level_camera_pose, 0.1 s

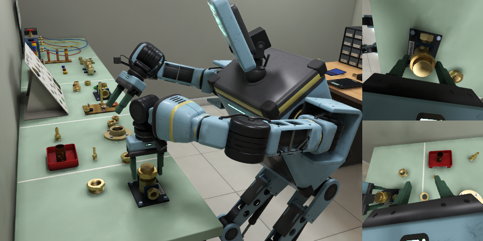R -217 446 1122, -55 74 -38, -56 1 83, 60. L -91 582 927, 0 100 -1, -94 -1 -34, 69. Base. Camera 655, 1 40 92, 100 -2 0
R446612531445574462444501583060 L477645482500600499406499466069 B500500500

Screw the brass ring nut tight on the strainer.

L477645482500600499406499466040
